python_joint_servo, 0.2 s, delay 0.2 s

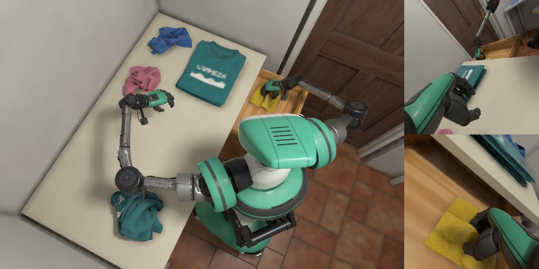R joints 32 72 -48 95 86 -41 -29, 464 -346 704, -8 -6 -99, 76 64 -10, 30, tips 15 24 124, 21 69 125, 4 69 125, -13 70 122, -28 72 109. L joints 92 68 -84 90 136 -70 -74, 503 240 950, 2 -25 -97, -8 97 -25, 30, tips 15 -24 124, 21 -70 125, 4 -69 125, -12 -70 122, -28 -72 109. Torso joints 217. Base. Camera -109 344 2187, 32 -15 -93, -39 -92 2
right.servo_j([0.553, 1.250, -0.833, 1.665, 1.497, -0.708, -0.512])
right.gripper.move(0.030)
right.move_thumb(0.015, 0.024, 0.124)
right.move_index(0.021, 0.069, 0.125)
right.move_middle(0.004, 0.069, 0.125)
right.move_ring(-0.013, 0.070, 0.122)
right.move_little(-0.028, 0.072, 0.109)
left.servo_j([1.598, 1.190, -1.461, 1.563, 2.372, -1.219, -1.286])
left.gripper.move(0.030)
left.move_thumb(0.015, -0.024, 0.124)
left.move_index(0.021, -0.070, 0.125)
left.move_middle(0.004, -0.069, 0.125)
left.move_ring(-0.012, -0.070, 0.122)
left.move_little(-0.028, -0.072, 0.109)
torso.move(0.217)
base.move(0.000, 0.000, 0.000)

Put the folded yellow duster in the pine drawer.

right.servo_j([0.544, 1.343, -0.787, 1.751, 1.578, -0.702, -0.512])
right.move_index(0.021, 0.070, 0.125)
right.move_little(-0.027, 0.072, 0.109)
left.gripper.move(0.031)
left.move_middle(0.004, -0.070, 0.125)
left.move_ring(-0.013, -0.071, 0.123)
